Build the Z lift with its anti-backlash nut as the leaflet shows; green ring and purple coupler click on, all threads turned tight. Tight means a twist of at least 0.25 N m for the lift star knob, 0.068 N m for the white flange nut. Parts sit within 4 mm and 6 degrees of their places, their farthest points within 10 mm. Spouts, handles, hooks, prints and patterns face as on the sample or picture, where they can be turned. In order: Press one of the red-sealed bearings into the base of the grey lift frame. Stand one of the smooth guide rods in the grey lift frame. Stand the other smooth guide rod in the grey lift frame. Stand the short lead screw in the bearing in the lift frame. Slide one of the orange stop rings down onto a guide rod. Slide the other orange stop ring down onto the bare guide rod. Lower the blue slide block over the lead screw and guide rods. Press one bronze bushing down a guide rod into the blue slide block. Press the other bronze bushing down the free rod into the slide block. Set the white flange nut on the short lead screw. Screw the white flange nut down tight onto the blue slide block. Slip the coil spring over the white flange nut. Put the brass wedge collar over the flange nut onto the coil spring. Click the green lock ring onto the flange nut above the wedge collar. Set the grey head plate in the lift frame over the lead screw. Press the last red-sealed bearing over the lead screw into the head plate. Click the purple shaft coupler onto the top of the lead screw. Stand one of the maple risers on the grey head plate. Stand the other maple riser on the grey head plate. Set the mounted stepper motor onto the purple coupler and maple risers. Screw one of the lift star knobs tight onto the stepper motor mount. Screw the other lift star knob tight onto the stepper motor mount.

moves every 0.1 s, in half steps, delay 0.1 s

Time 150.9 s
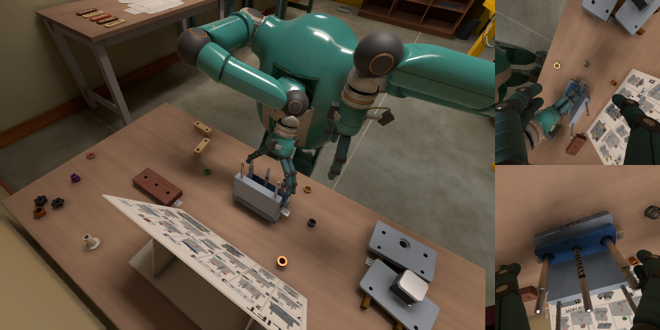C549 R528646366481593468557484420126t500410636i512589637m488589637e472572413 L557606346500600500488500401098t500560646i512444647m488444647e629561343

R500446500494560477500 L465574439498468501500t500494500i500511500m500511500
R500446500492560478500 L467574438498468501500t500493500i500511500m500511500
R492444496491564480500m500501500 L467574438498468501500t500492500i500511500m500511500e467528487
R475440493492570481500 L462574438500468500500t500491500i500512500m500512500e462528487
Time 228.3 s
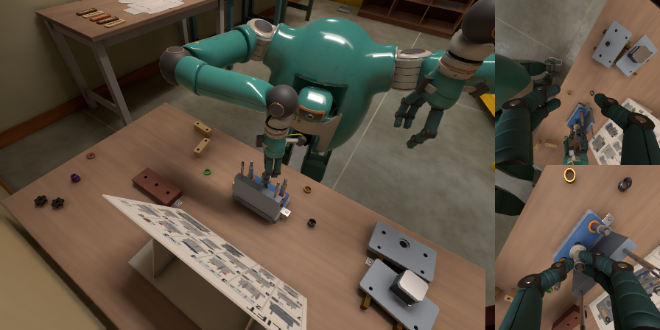C549 R526638364500600500492500400007t500488644i512510645m488513646e462581402 L601589356500600501487501401050t500534646i512467647m488467646e671554360

R500506500500610500500
R502506499500610500500
R502506499500610500500
R500506500500610500500
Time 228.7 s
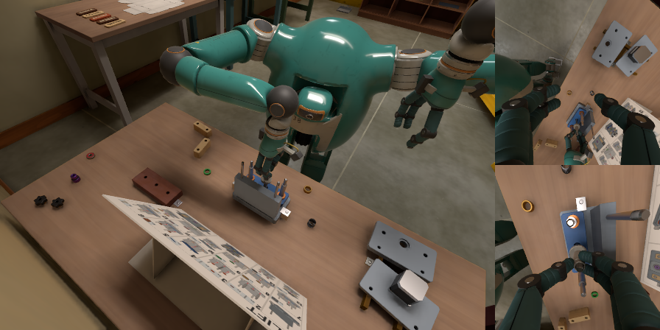C549 R527639364500600500422500438006t500488644i512510645m488513646e462581402 L601589356500600501487501401050t500534646i512467647m488467646e671554360

R500506500500610500500
R500506500500610500500e500492500
R499506498500610500500
R499506498500610500500
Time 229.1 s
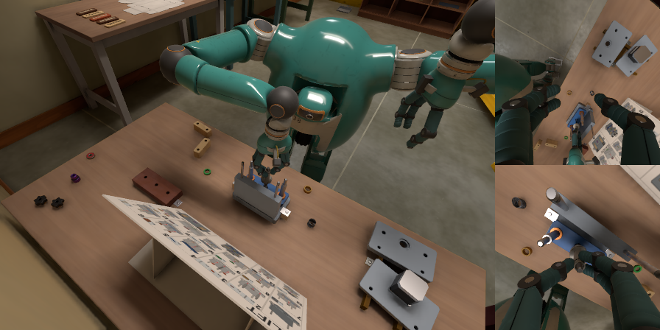C549 R527639363500600500401500515006t500488644i512510645m488513646e462580402 L601589356500600501487501401050t500534646i512467647m488467646e671554360

R499506498498610501500
R498506501498610501500
R498506501500610500500
R497506499500610500500
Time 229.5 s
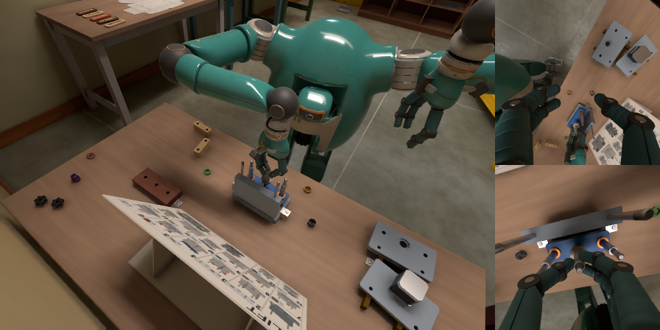C549 R526639363500600500444500583006t500488644i512510645m488513646e462580402 L601588356500600501487501401050t500534646i512467647m488467646e671554360

R497506499500610500500
R498506501500608500500i500493498
R498506501501610502500
R498506501501610502500e503492501
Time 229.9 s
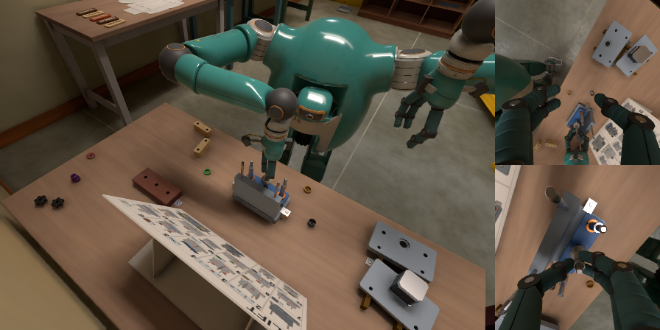C549 R526640363500600500522500597006t500488644i512510646m488513646e462579402 L601588356500600501487501401050t500534646i512467647m488467646e671554360

R498506501500610500500
R498506501500610500500
R499506503500610500500
R499506503498610501500
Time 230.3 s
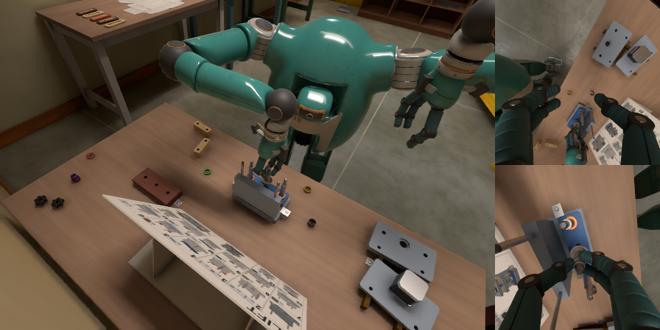C549 R526640363500600500581500558006t500488644i512510646m488513646e462578403 L601589356500600501487501401050t500534646i512467647m488467646e671554360

R501506502500610500500
R500506500500602500500
R498506501500562500500
R498504501500522500500
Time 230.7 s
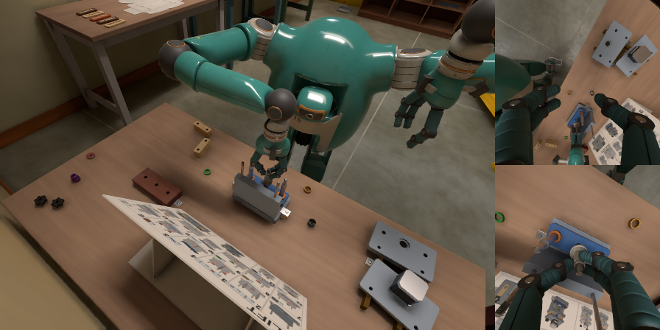C549 R526640363500600500599500484006t500488644i512510646m488513646e462578403 L601588356500600501487501401050t500534646i512467647m488467646e671554360

R500504500
hold
Rt500509496i500495498m500490496
R500502500t500503499i500498500m500496499
R500500500t500499500i500501500m500501500
Rt500498500i500502500m500502500
R500502500501492502500t500497500i500504500m500503500
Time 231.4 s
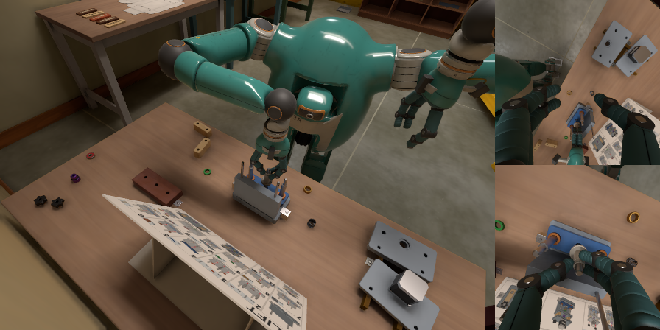C549 R526640363500600500598500482009t500486645i512511646m488514647e462578403 L601589356500600501487501401050t500534646i512467647m488467646e671554360

R500502500501454502500t500496500i500505500m500504500
R502500499502414499500t500495500i500508500m500506500e499498498
R501500497502396499500m500504500
R499500498500392500500
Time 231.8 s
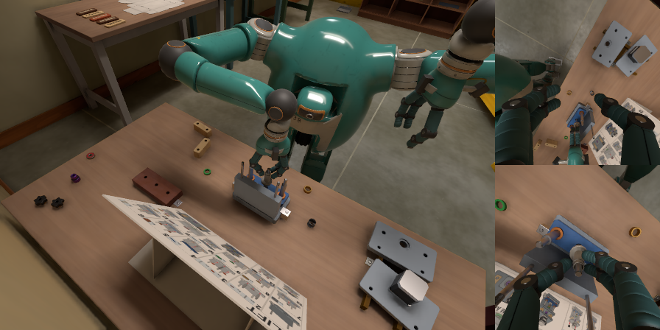C549 R526640363500600500599500516018t500482645i512515646m488518646e462578403 L601588356500600501487501401050t500534646i512467647m488467646e671554360

R502498499500390500500t500499501
R500500500502392499500t500499501i500501501
R502500499502392499500
R502500499500392500500
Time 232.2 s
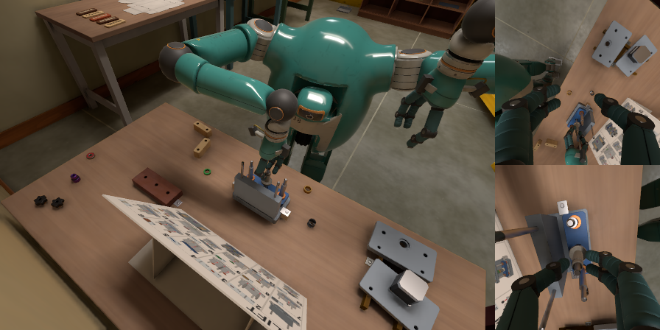C549 R526640363500600501555500583023t500479645i512520646m488520647e462579402 L601588356500600500487501401050t500534646i512467647m488467646e671554360

R502500499500392500500e500498500
R501500502500390500500
R500498500500392500500
R500500500502392499500
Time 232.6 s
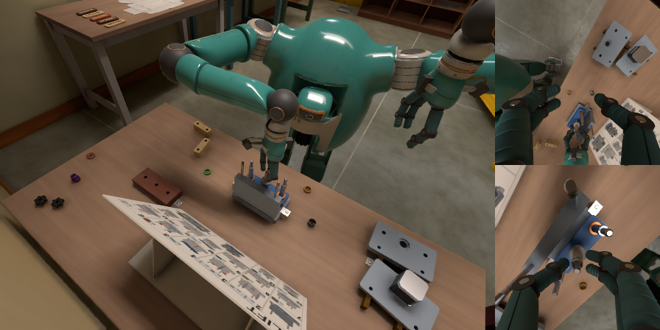C549 R526640363499600500467500594024t500479646i512520647m488520647e462580402 L601588356500600501487501401050t500534646i512467647m488467646e671554360

R501500502502392499500
R501500502502392499500
R501500502500392500500e500498500
R501500502500390500500
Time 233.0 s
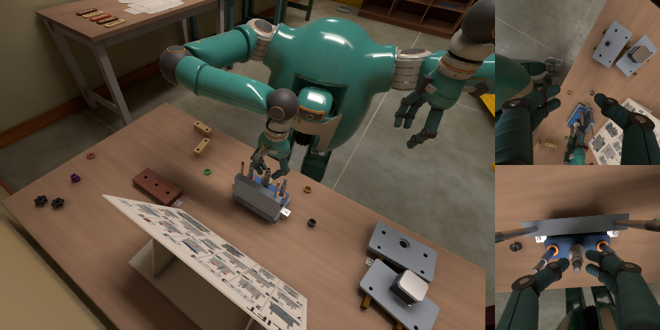C549 R526640363500600500413499550024t500479646i512520647m488520647e462581402 L601588356500600501487501401050t500534646i512467647m488467646e671554360

R500500500500390500500
R500500500502392499500
R500500500502392499500
R500500500502392499500
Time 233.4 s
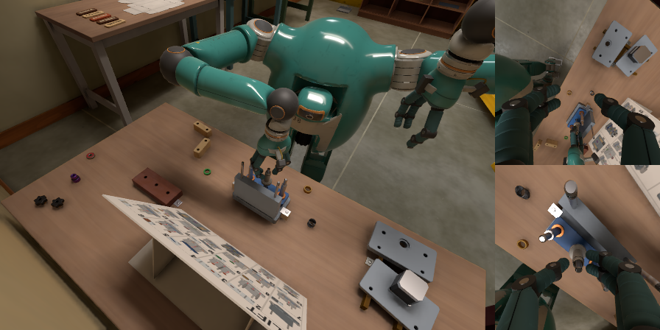C549 R527640364500600500405500470024t500479646i512520647m488520647e462581402 L601588356500600501487501401050t500534646i512467647m488467646e671554360

R498500501500392500500e499498503
R498500501500392500500
R498498501500392500500
R498500501502392499500
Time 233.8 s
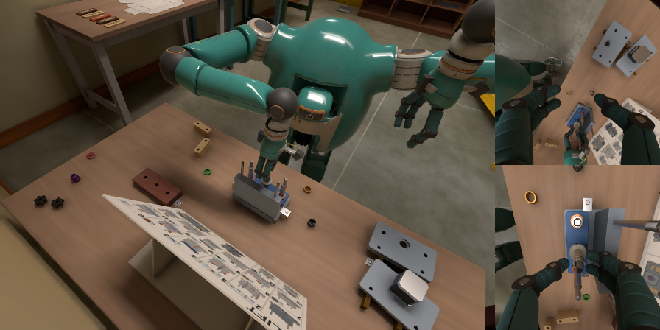C549 R526640364500600500467500406024t500479646i512520647m488520647e462582402 L601588356500600500487500401050t500534646i512467647m488467646e671554360

R498500501502392499500
R499500498502392499500
R499500498500390500500e500498500
R500500500500398500500
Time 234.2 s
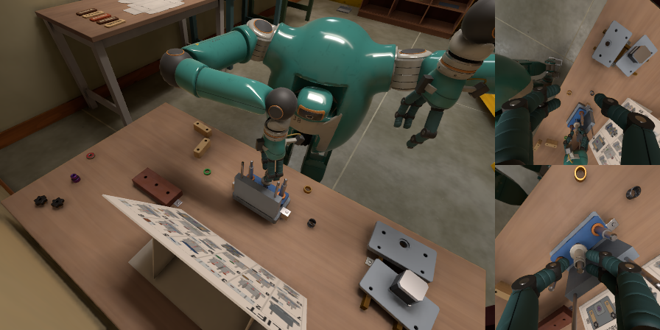C549 R526640364500600500537500407024t500479646i512520647m488520647e462583402 L601589356500600501487501401050t500534646i512467647m488467646e671554360

R500500500500438500500
R500500500500478500500
hold
Rt500505500i500495500m500496500
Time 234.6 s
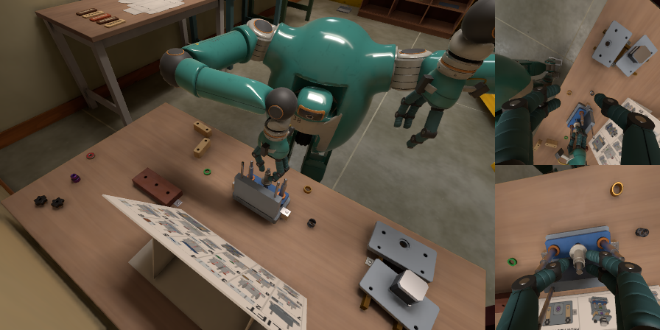C549 R526640364500600500577500436024t500479646i512520647m488520647e462583402 L601588356500600501487501401050t500534646i512467647m488467646e671554360

Ri500494500m500495500
Rt500506500i500494500
Rt500506500i500494500m500495500
Rt500505500i500495500m500495500
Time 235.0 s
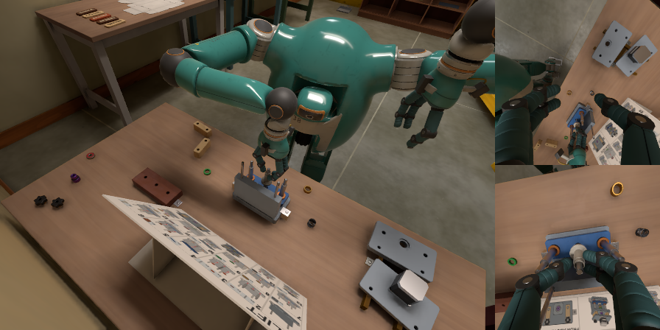C549 R526640364500600500576500436013t500485646i512514647m488516647e462583402 L601588356500600501487501401050t500534646i512467647m488467646e671554360

Rm500495500
Rt500504498i500497498m500498499
Rt500510495i500493496m500494497
Rt500514493i500490495m500491495
Rt500514493m500490495
Rm500490496
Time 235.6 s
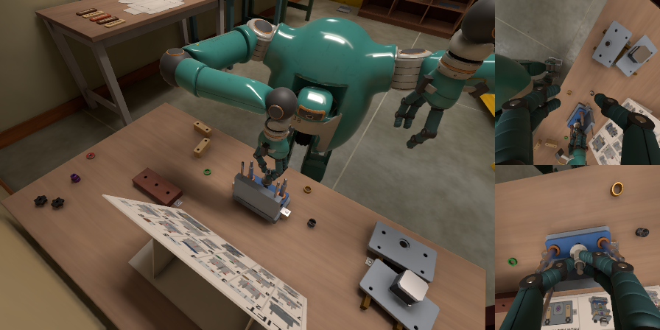C549 R526640364500600500576500435005t500489645i512510646m488513646e462583402 L601589356500600501487501401050t500534646i512467647m488467646e671554360

Ri500491497
Rm500490496
hold
R498504501
R499506503500508500500
R499508503500546500500
R499508503500586500500
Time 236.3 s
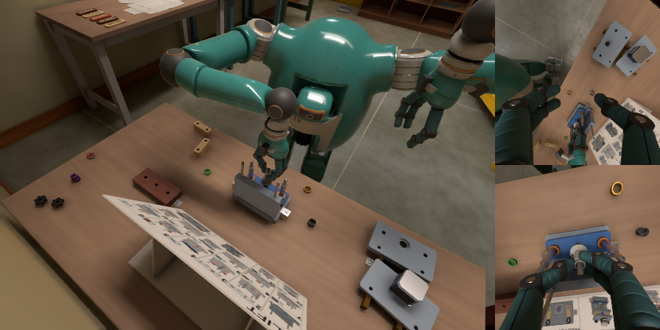C549 R526640364500600500572500430005t500489644i512510646m488513646e462583403 L601588356500600501487501401050t500534646i512467647m488467646e671554360

R501508502500604500500
R501508502500608500500
R503508501500610500500
R503508501502610499500
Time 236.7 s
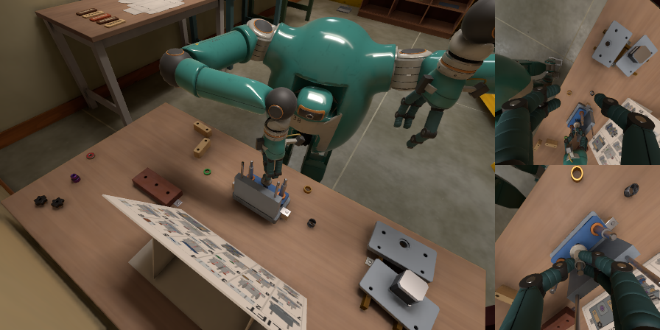C549 R526640364500600499513499401005t500489644i512510646m488513646e462583403 L601589356500600501487501401050t500534646i512467647m488467646e671554360

R500508500502610499500e503496497
R500508500501610502500
R502508499501610502500
R502508499500610500500
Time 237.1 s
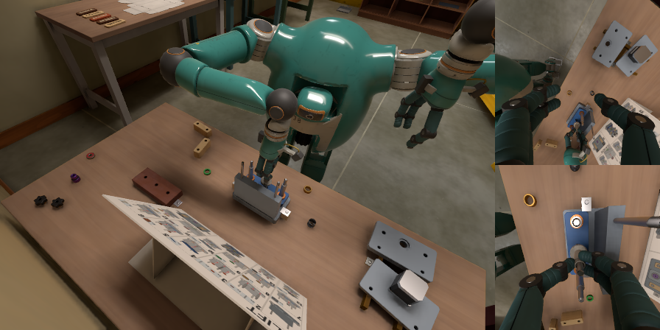C549 R527641364500600500428500430005t500489644i512510646m488513646e462582402 L601589356500600501487501401050t500534646i512467647m488467646e671554360

R499508498500610500500
R499508498500608500500
R499508498500610500500
R499508498500610500500
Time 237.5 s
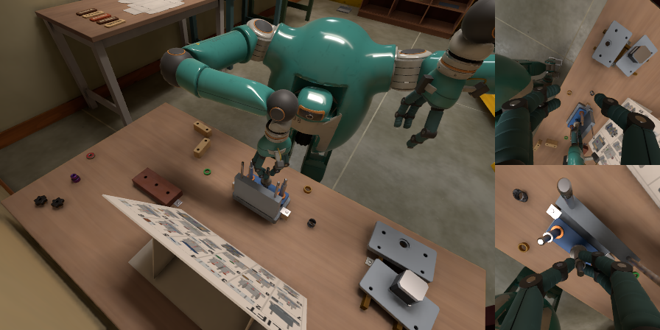C549 R527641363500600500400500495005t500489644i512510646m488513646e462582402 L601589356500600501487501401050t500534646i512467647m488467646e671554360

R499508498500610500500
R499508498500608500500
R499508498500610500500
R497508499500612500500
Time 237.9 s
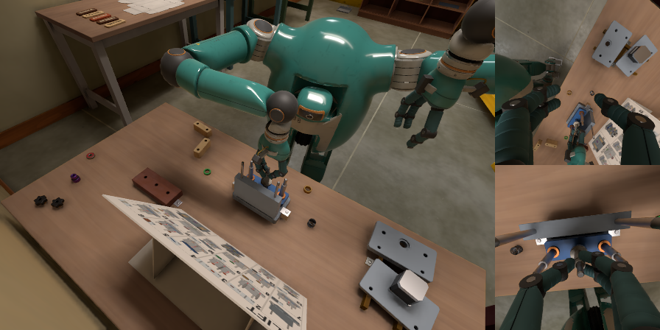C549 R527641363500600500428500569005t500489644i512509646m488512646e462582402 L601588356500600501487501401050t500534646i512467647m488467646e671554360

R498508501500610500500e501494502
R498508501500608500500
R498508501500610500500
R498508501500612500500
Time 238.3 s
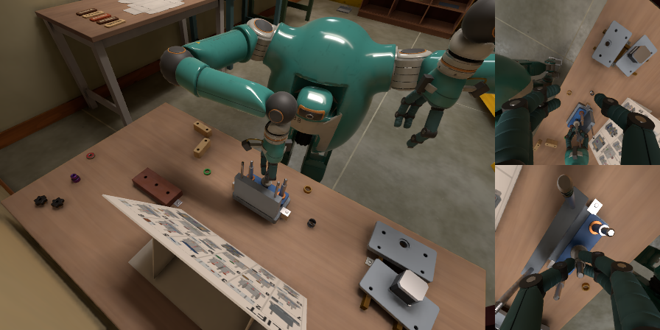C549 R526642363500600500512500599005t500489644i512509646m488512645e462581402 L601588356500600500487501401050t500534646i512467647m488467646e671554360

R498508501500610500500
R498508501498608501500
R497508503499610503500
R497508503500610500500
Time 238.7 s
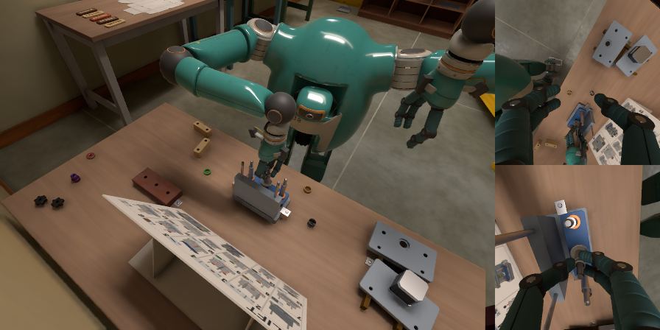C549 R526642363500600500581500559005t500489644i512509646m488512645e462581402 L601588356500600501487501401050t500534646i512467647m488467646e671554360

R499508503500610500500
R499508503500602500500
R500508500500566500500
hold
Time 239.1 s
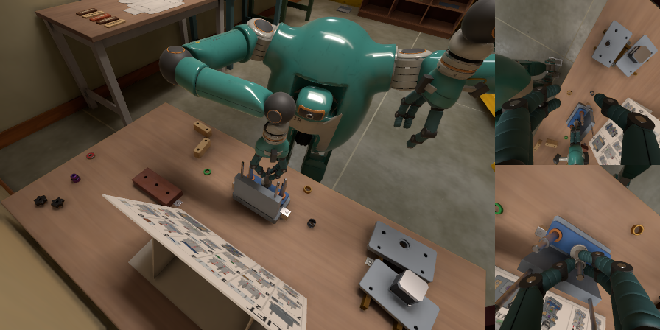C549 R526643364500600500600500493005t500489644i512509646m488512645e462581403 L601588356500600501487501401050t500534646i512467647m488467646e671554360

hold
R498506501
Rt500509496i500494498m500492497
R500504500t500503499i500498499m500497499
R500502500t500499500i500501500m500501500
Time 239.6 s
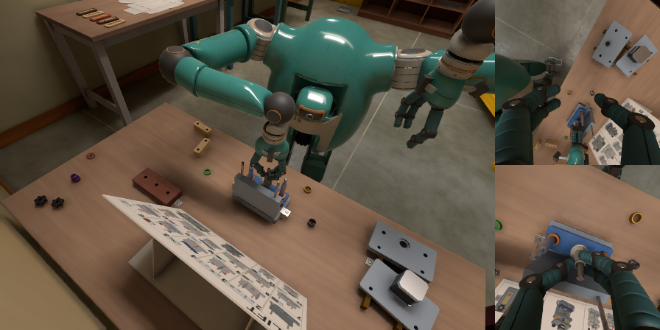C549 R526643364500600500599500483005t500489644i512509646m488512646e462581403 L601588356500600501487501401050t500534646i512467647m488467646e671554360

Rt500498500i500502500m500502500
R500502500501494502500t500497500i500503500m500503500
R500502500500456500500t500496500i500505500m500504500
R501502497500414500500t500494500i500509501m500507501
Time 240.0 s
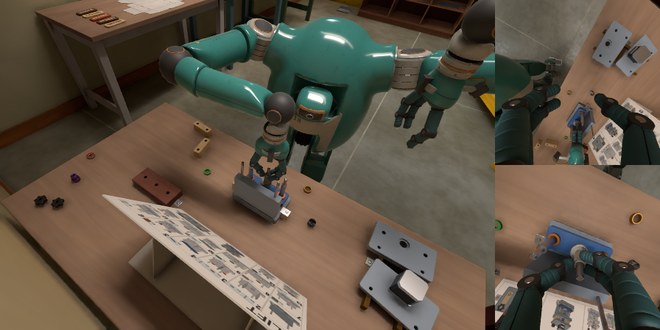C549 R526643364500600500599500484010t500486645i512511646m488515646e462581403 L601588356500600501487501401050t500534646i512467647m488467646e671554360

R501500497500394500500t500495500i500509501e501496497
R502500499500392500500i500505501m500502501
R502500499500392500500t500498500
R502500499500390500500m500499500
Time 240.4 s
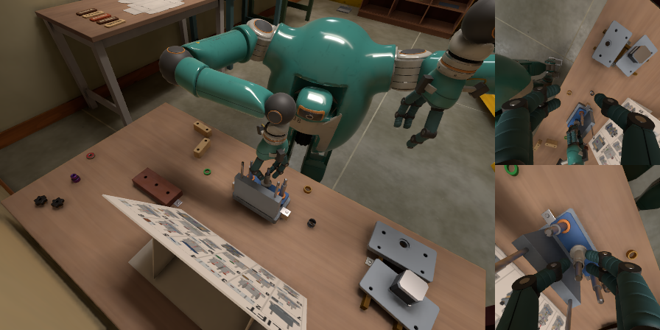C549 R526643363500600500578500562023t500480645i512520647m488520647e462582402 L601588356500600501487501401050t500534646i512467647m488467646e671554360

R500500500502392499500
R500500500502392499500
R502500499500390500500
R503500501500390500500e502496499
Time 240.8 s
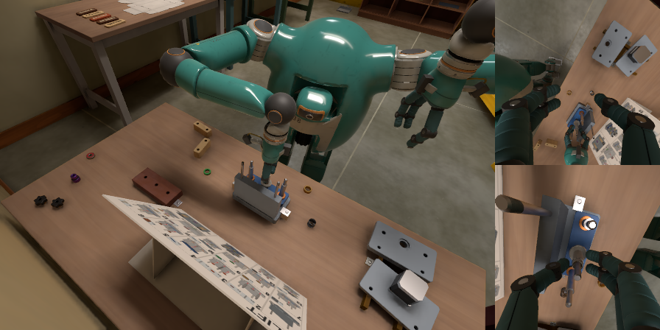C549 R526643363500600500508500600023t500479645i512520647m488520647e462583402 L601588356500600500487501401050t500534646i512467647m488467646e671554360

R503500501500392500500
R501500502500392500500
R501502502500392500500
R500500500500392500500
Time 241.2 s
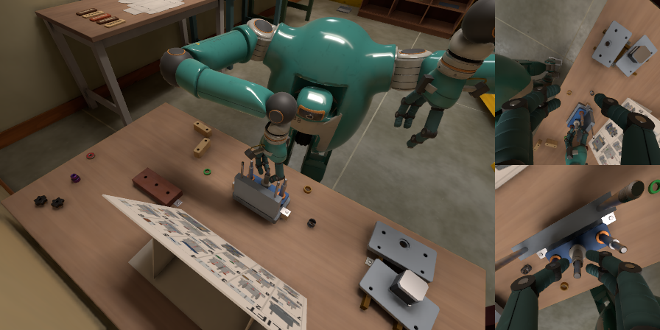C549 R527643364500600500432500573023t500479645i512520647m488520647e462583402 L601588356500600501487501401050t500534646i512467647m488467646e671554360

R500500500500392500500
R501500502502392499500
R501500502503392501500e500496500
R501500502500390500500
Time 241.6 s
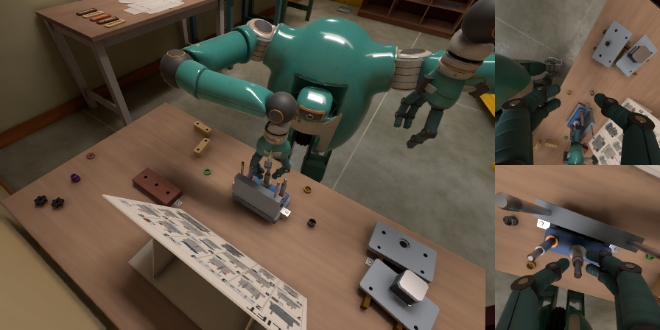C549 R527642364500600500401500511023t500479645i512520647m488520647e462584402 L601588356500600501487501401050t500534646i512467647m488467646e671554360

R500500500500390500500
R498500501500392500500
R498500501502392499500
R498500501502392499500
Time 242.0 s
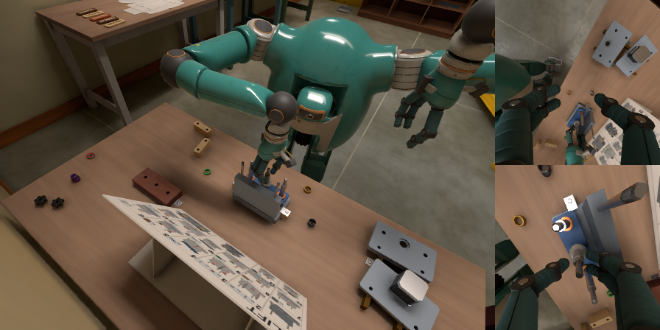C549 R526642364500600500432500427023t500479645i512520647m488520647e462584402 L601588356500600501487501401050t500534646i512467647m488467646e671554360

R500500500500392500500e500496500
R499498498500392500500
R497498499500392500500
R498500501502390499500
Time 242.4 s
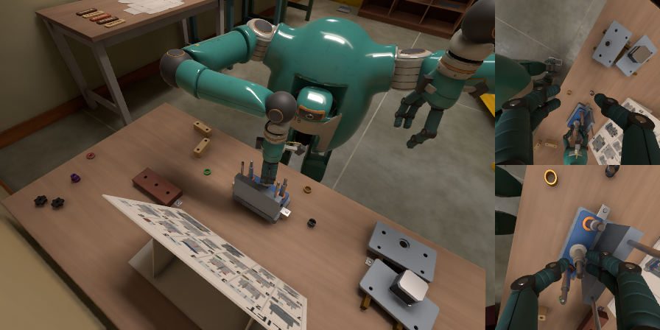C549 R526642364500600500508500400023t500479645i512520647m488520647e462583402 L601588356500600501487501401050t500534646i512467647m488467646e671554360

R500500500502392499500
R499500498500400500500
R499500498500438500500
R500500500500478500500
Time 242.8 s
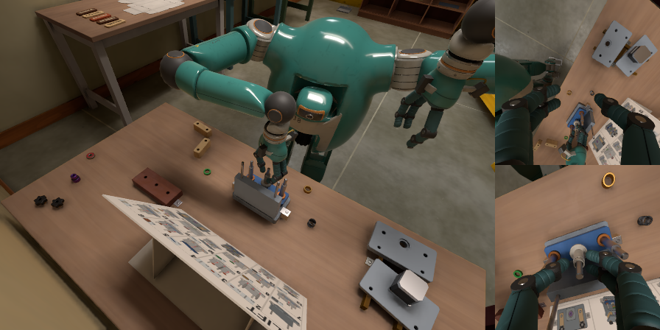C549 R526642364500600500570500428023t500479645i512520647m488520647e462584402 L601588356500600501487501401050t500534646i512467647m488467646e671554360

hold
Rt500503501i500495500m500496500
Rt500504501m500495500
Rt500504500i500494500m500495500
